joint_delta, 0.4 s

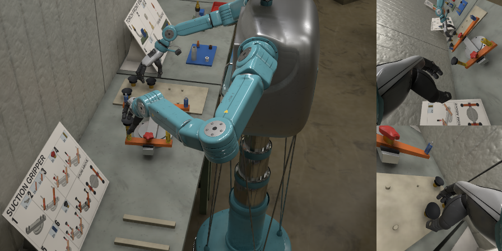R joints 33 46 -47 67 80 -39 -37, 501 -340 904, 0 1 -100, 82 57 0, 66, tips 15 7 124, 24 87 125, 6 87 126. L joints 43 77 -56 123 76 -33 -32, 429 260 1122, 42 2 -91, -36 92 -15, 52, tips 16 -13 125, 24 -80 125, 6 -80 125. Torso joints 483. Base. Camera 20 1511 2167, 13 -77 -63, -99 -17 1

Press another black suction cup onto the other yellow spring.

R497480503466511510468499t500500500i500500500m500500500 L500500500500501500499501t500500500i500499500m500500500
